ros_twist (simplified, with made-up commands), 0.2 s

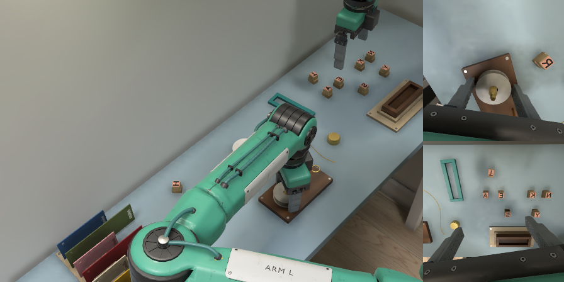R 489 -307 955, 0 0 -100, 0 -100 0, 110. L 449 38 827, 0 0 -100, 78 -62 0, 67. Camera 131 640 1785, 42 -50 -76, -81 -58 -7

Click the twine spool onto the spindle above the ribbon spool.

right_twist: {linear: {x: 0.000, y: 0.000, z: 0.000}, angular: {x: 0.00, y: 0.00, z: 0.00}}
right_gripper: {position: 0.110}
left_twist: {linear: {x: 0.002, y: 0.000, z: 0.089}, angular: {x: 0.00, y: 0.00, z: 0.00}}
left_gripper: {position: 0.067}
